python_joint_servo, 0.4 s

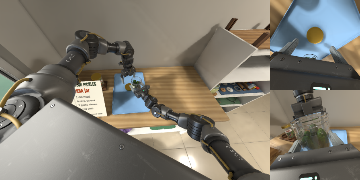R joints 50 -5 -106 61 31 -7 -119, 558 240 142, 53 85 -5, 85 -53 0, 81. L joints 89 31 -113 71 -67 6 15, 600 328 124, 0 0 -100, 90 -45 0, 108. Torso joints 884. Base. Head 26 53. Camera 117 33 721, 54 26 -80, 43 -90 0
right.servo_j([0.873, -0.089, -1.854, 1.061, 0.546, -0.114, -2.070])
right.gripper.move(0.081)
left.servo_j([1.545, 0.543, -1.979, 1.246, -1.167, 0.108, 0.268])
left.gripper.move(0.108)
torso.move(0.884)
base.move(0.000, 0.000, 0.000)
head.move(0.449, 0.934)

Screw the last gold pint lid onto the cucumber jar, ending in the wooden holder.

right.servo_j([0.873, -0.088, -1.855, 1.065, 0.549, -0.114, -2.072])
right.gripper.move(0.070)
left.servo_j([1.406, 0.493, -1.966, 1.102, -1.083, 0.065, 0.349])
